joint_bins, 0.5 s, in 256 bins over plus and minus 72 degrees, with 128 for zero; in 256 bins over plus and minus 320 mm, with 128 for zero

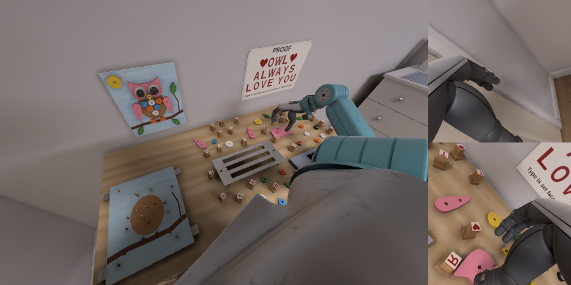R joints -26 42 62 106 67 -76 -17, 298 -616 78, 0 0 -100, 98 -19 0, 60, tips 15 9 125, 21 85 126, 4 84 126. L joints -21 38 68 142 67 -100 9, 282 468 167, 0 0 -100, -98 -17 0, 96, tips 15 12 123, 21 -106 124, 4 -106 125. Torso joints 263. Base. Head -43 49. Camera 143 -53 515, 48 -45 -75, -68 -73 0

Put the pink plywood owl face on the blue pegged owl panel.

130 127 127 120 117 133 138 178 128 128 128 128 128 128 128 128 128 128 128 128 128 128 128 128 255 128 128 128 128 128 128 128 128 128 128 128 128 128 128 128
